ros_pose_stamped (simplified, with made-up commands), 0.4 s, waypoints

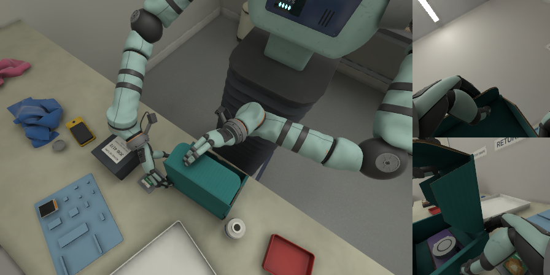R 490 -104 65, -37 70 -62, 89 46 0, 68, tips 12 -1 105, 18 80 105, 3 79 105. L 471 -51 202, 82 -35 -46, -49 0 -87, 16, tips 13 -32 102, 13 -60 104, 2 -62 106. Base. Camera 611 58 638, -42 -22 -88, -55 83 6
right_pose: {position: {x: 0.4903, y: -0.1038, z: 0.0652}, orientation: {x: -0.466, y: -0.769, z: -0.226, w: 0.375}}
right_gripper: {position: 0.0681}
right_thumb: {thumb_x: 0.0124, thumb_y: -0.0012, thumb_z: 0.1045}
right_index: {index_x: 0.0175, index_y: 0.0798, index_z: 0.1052}
right_middle: {middle_x: 0.0034, middle_y: 0.0793, middle_z: 0.1054}
left_pose: {position: {x: 0.4715, y: -0.0508, z: 0.2023}, orientation: {x: -0.540, y: 0.663, z: -0.459, w: 0.242}}
left_gripper: {position: 0.0164}
left_thumb: {thumb_x: 0.0131, thumb_y: -0.0320, thumb_z: 0.1022}
left_index: {index_x: 0.0129, index_y: -0.0604, index_z: 0.1038}
left_middle: {middle_x: 0.0022, middle_y: -0.0616, middle_z: 0.1065}
base: {forward: 0.0000, left: 0.0000, turn_left: 0.000}

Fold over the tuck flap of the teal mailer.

right_pose: {position: {x: 0.4904, y: -0.1038, z: 0.0648}, orientation: {x: -0.466, y: -0.769, z: -0.225, w: 0.376}}
right_gripper: {position: 0.0677}
right_thumb: {thumb_x: 0.0126, thumb_y: -0.0006, thumb_z: 0.1045}
right_index: {index_x: 0.0175, index_y: 0.0784, index_z: 0.1055}
right_middle: {middle_x: 0.0034, middle_y: 0.0792, middle_z: 0.1054}
left_pose: {position: {x: 0.4661, y: -0.0513, z: 0.1882}, orientation: {x: -0.561, y: 0.672, z: -0.436, w: 0.211}}
left_gripper: {position: 0.0253}
left_thumb: {thumb_x: 0.0130, thumb_y: -0.0181, thumb_z: 0.1049}
left_index: {index_x: 0.0181, index_y: -0.0695, index_z: 0.1057}
left_middle: {middle_x: 0.0040, middle_y: -0.0611, middle_z: 0.1038}
base: {forward: -0.0002, left: -0.0001, turn_left: 0.000}
